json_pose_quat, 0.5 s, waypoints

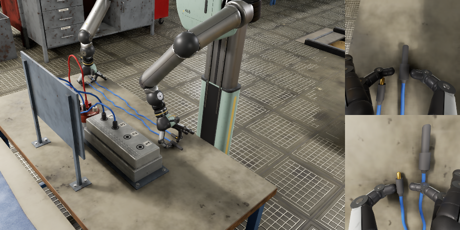R 437 -530 861, -5 -21 -98, -100 -1 6, 25, tips 0 -22 128, 23 102 129, 0 21 131, -23 103 129. L 426 213 864, -9 53 -85, 100 4 -9, 31, tips 0 25 128, 23 -102 130, 0 -24 131, -23 -102 129. Base. Camera 1306 1122 1838, -58 -61 -54, -75 66 5
{"right": {"position": [0.437, -0.530, 0.861], "rotation": [0.093, 0.709, -0.697, 0.053], "gripper": 0.025, "thumb": [0.000, -0.022, 0.128], "index": [0.023, 0.102, 0.129], "middle": [0.000, 0.021, 0.131], "ring": [-0.023, 0.103, 0.129]}, "left": {"position": [0.426, 0.213, 0.864], "rotation": [0.227, -0.676, -0.683, -0.160], "gripper": 0.031, "thumb": [0.000, 0.025, 0.128], "index": [0.023, -0.102, 0.130], "middle": [0.000, -0.024, 0.131], "ring": [-0.023, -0.102, 0.129]}, "base": [0.000, 0.000, 0.000]}

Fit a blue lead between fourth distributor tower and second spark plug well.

{"right": {"position": [0.436, -0.530, 0.860], "rotation": [0.095, 0.709, -0.697, 0.052], "gripper": 0.012, "thumb": [0.000, -0.017, 0.129], "index": [0.023, 0.102, 0.130], "middle": [0.000, 0.013, 0.131]}, "left": {"position": [0.425, 0.212, 0.862], "rotation": [0.228, -0.677, -0.682, -0.158], "gripper": 0.017, "thumb": [0.000, 0.021, 0.129], "middle": [0.000, -0.014, 0.131], "ring": [-0.023, -0.102, 0.130]}}
